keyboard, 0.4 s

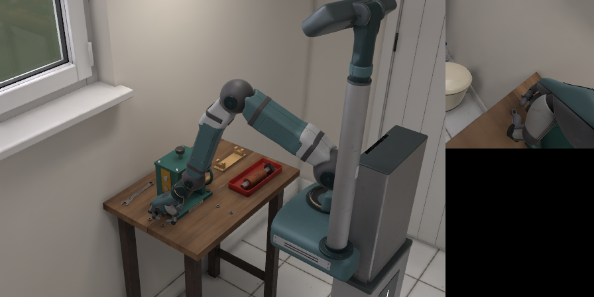R -199 1252 1567, 0 100 0, -91 0 42, 12, tips 17 28 106, 17 65 107, 6 43 74. Base. Camera 1266, 0 52 85, 100 0 0

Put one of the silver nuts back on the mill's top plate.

> a1 f10 w1 i1 q2 middle 0 -1 0
